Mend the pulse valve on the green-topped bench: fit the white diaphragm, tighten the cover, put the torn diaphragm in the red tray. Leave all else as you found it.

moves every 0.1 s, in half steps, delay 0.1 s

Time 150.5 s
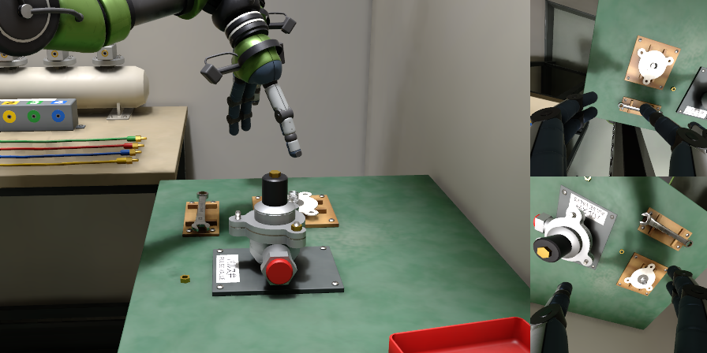C519 R495572507516598513454496589126t500425646i512574647m488574646e419521452 L488566561500600500524500403058t500538645i512463646m488463646e401521554

R495498473539580484500
R495500473542580487500
R495500473543578489500
R494500471544576493500
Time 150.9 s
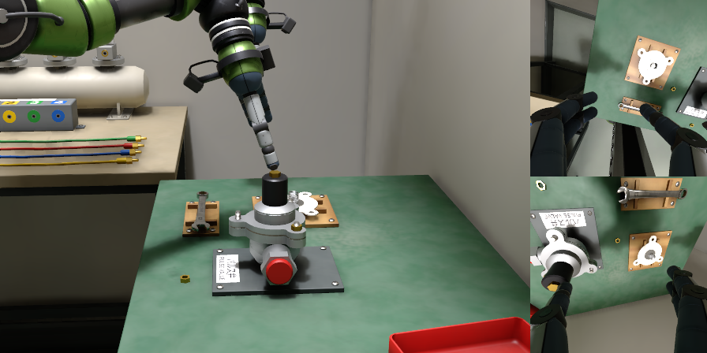C519 R495572503533592523498476597126t500425646i512574647m488574646e414521447 L488566561500600500524500403058t500538645i512463646m488463646e401521554

R492504470546576498500
R496506471543574507500t500499499
R498500473540574513500
R498500473543572513500
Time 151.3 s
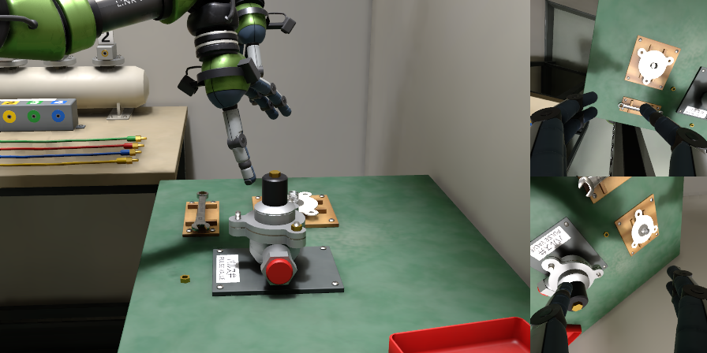C519 R495572499544585528539453579126t500425646i512574647m488574646e409521443 L488566561500600500524500403058t500538645i512463646m488463646e401521554

R495500473545570512500
R495498473540572516500
R496498474534572526500
R497498476532570531500
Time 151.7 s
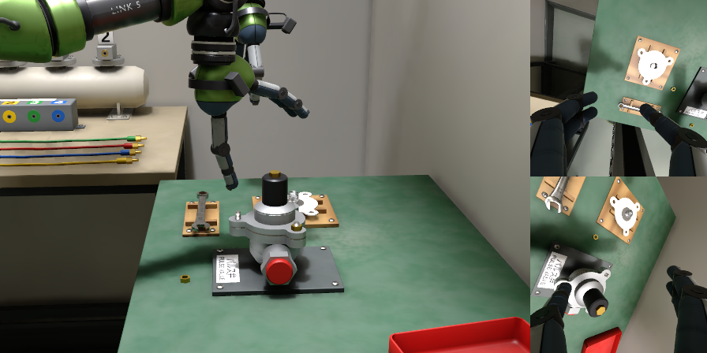C519 R494572494549582529571443542126t500425645i512574647m488574646e406521441 L488566561500600500524500403058t500538645i512463646m488463646e401521554

R499498474532570528500
R499498474531572529500
R496498474528574532500
R497498476525574534500
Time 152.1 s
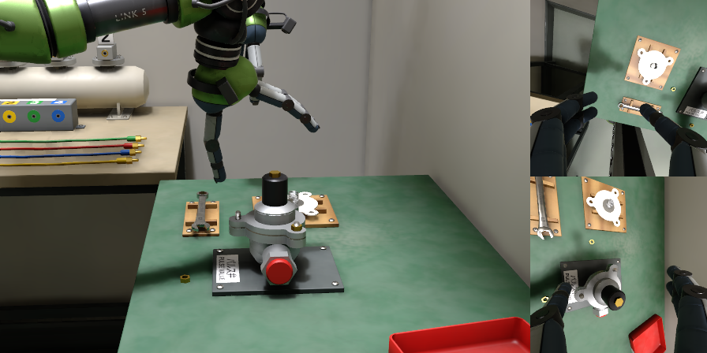C519 R495572490545586524589454498126t500425645i512574647m488574646e406521442 L488566561500600500524500403058t500538645i512463646m488463646e401521554

R497498476522574534500
R499498474520576535500
R499498474517578535500
R499498474513580536500
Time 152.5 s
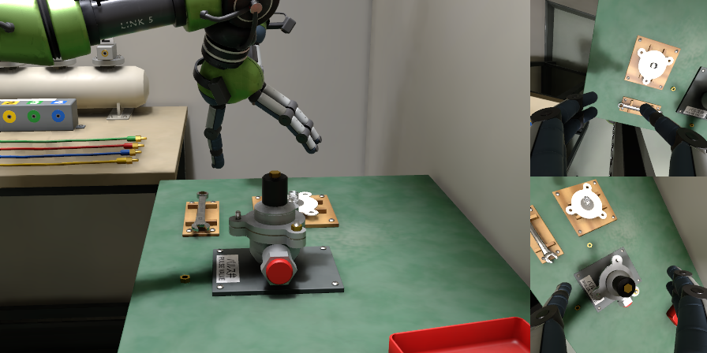C519 R494572485535592517585476454126t500425645i512574647m488574646e407521443 L488566561500600500524500403058t500538645i512463646m488463646e401521554

R500498476507578539500
R501498480494570551500
R502502485485556558500
R499524490485536547500
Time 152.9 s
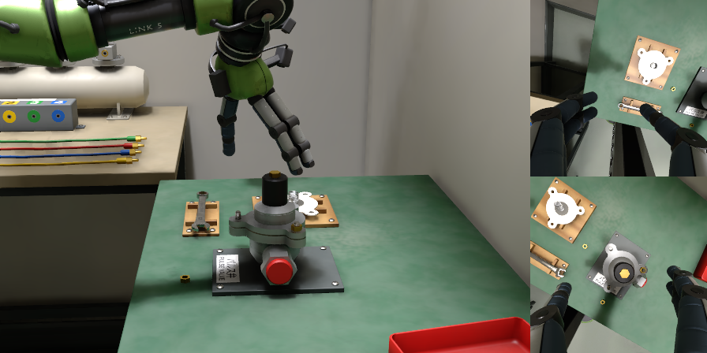C519 R494572481516598507560496420126t500425645i512574647m488574646e414521445 L488566561500600500524500403058t500538645i512463646m488463646e401521554

R495550494
R489578494
R486592493498500501500
R489580494
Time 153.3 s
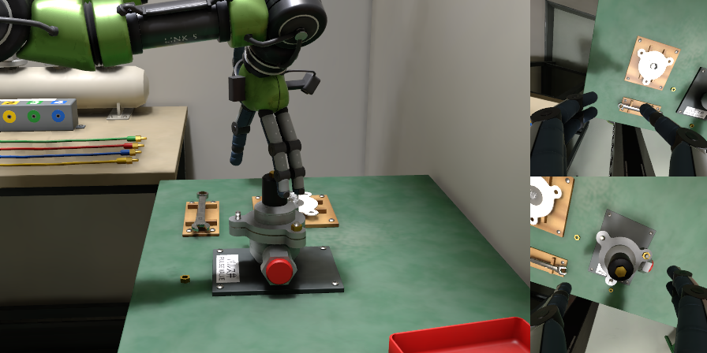C519 R494581480500600500551500414126t500425645i512574647m488574646e418521446 L488566561500600500524500403058t500538645i512463646m488463646e401521554

R493558495
R499536498
R500524500
R498514501
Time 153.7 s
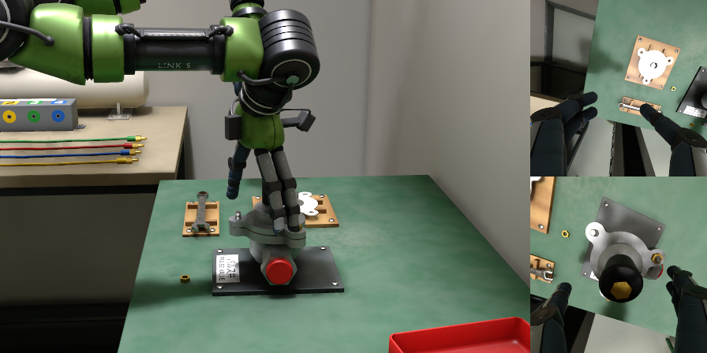C519 R493591479500600500552500414126t500425645i512574647m488574646e419521446 L488566561500600500524500403058t500538645i512463646m488463646e401521554

hold
hold
hold
hold
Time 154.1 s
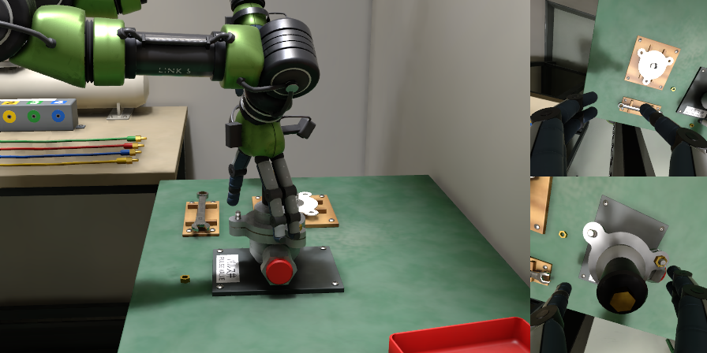C519 R493592480500600500552500414126t500425645i512574647m488574646e419521446 L488566561500600500524500403058t500538645i512463646m488463646e401521554

hold
R492498512
R487498522
R491498526
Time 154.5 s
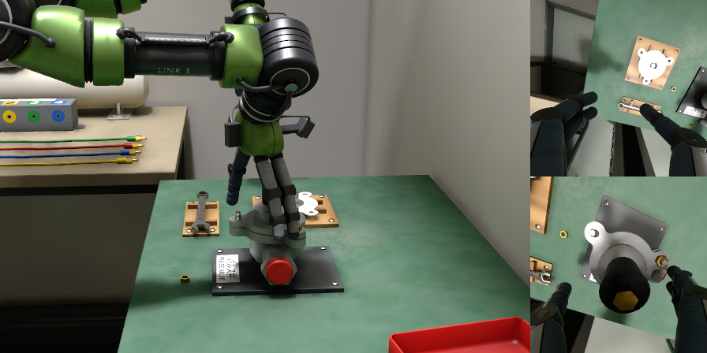C519 R492592481500600500552500414126t500425645i512574647m488574646e418521446 L488566561500600500524500403058t500538645i512463646m488463646e401521554

R503498519
R513498515
R519500513
R523500514
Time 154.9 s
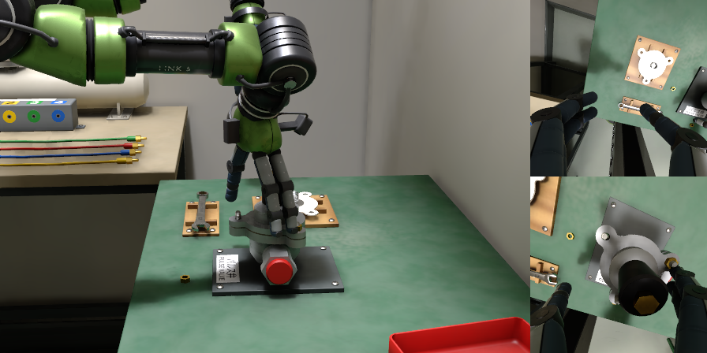C519 R492592484500600499550499414126t500425645i512578645m488574646e419521447 L488566561500600500524500403058t500538645i512463646m488463646e401521554

R526498515i500494502
R522500516
R520500514i500488504
R517498514i500488505
